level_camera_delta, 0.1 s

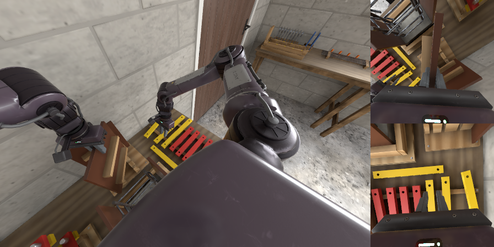R -130 640 401, -16 97 -20, -77 1 64, 21. L -316 428 194, -2 100 -1, -99 -2 -16, 12. Base. Camera 755, 0 80 60, 100 0 0

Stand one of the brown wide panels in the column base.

R500500500 L505496489500467499488 B500500500
